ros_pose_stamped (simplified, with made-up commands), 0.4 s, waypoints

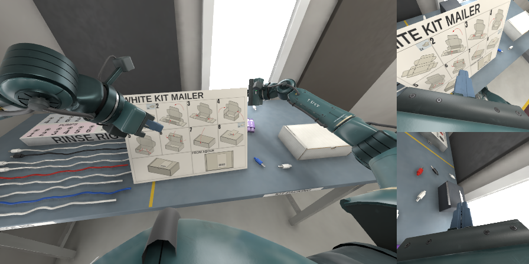R 664 -306 165, 71 60 -36, 48 -5 87, 0. L 398 38 228, 41 -49 -77, -77 -64 0, 0. Base. Camera 112 -15 449, 74 -15 -66, -19 -98 0
right_pose: {position: {x: 0.6636, y: -0.3063, z: 0.1650}, orientation: {x: 0.473, y: 0.676, z: 0.547, w: 0.142}}
right_gripper: {position: 0.0001}
left_pose: {position: {x: 0.3979, y: 0.0379, z: 0.2283}, orientation: {x: 0.851, y: -0.400, z: 0.307, w: 0.146}}
left_gripper: {position: 0.0000}
base: {forward: 0.0000, left: 0.0000, turn_left: 0.000}

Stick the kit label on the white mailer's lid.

right_pose: {position: {x: 0.6636, y: -0.3069, z: 0.1649}, orientation: {x: 0.473, y: 0.676, z: 0.547, w: 0.142}}
right_gripper: {position: 0.0003}
left_pose: {position: {x: 0.3979, y: 0.0373, z: 0.2280}, orientation: {x: 0.851, y: -0.400, z: 0.307, w: 0.146}}
left_gripper: {position: 0.0003}
base: {forward: -0.0015, left: -0.0206, turn_left: -0.032}
